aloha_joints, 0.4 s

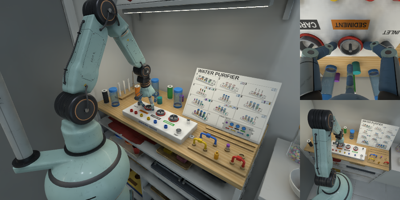R joints 44 23 124 13 16 -66, 310 -316 57, 14 -15 -98, 97 20 10, 73, tips 0 -43 147, 38 21 147, -41 24 147. Torso joints 292. Base. Camera -599 -226 591, 87 -9 -48, -13 -99 -5
[0.762, 0.410, 2.160, 0.225, 0.288, -1.155, 0.51, 0.000, -0.043, 0.147, 0.038, 0.021, 0.147, -0.041, 0.024, 0.147, 0.292, 0.000, 0.000, 0.000]

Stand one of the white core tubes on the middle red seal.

[0.764, 0.384, 2.159, 0.209, 0.314, -1.140, 0.57, 0.000, -0.048, 0.147, 0.042, 0.024, 0.147, -0.042, 0.024, 0.147, 0.292, 0.000, 0.000, 0.000]
